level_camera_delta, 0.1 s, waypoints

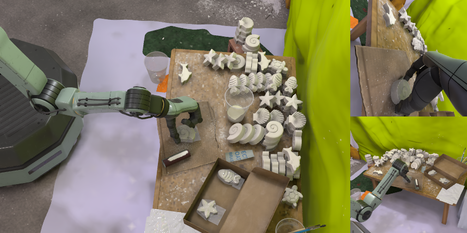R 51 1424 829, 35 89 -29, 74 -7 67, 40, tips 18 -4 148, 28 69 149, 7 42 92, -12 39 81. Camera 1452, 0 85 52, 100 0 0

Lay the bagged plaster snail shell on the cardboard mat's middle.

R500502500500501500485t501513501i499490496m500500500r500500500
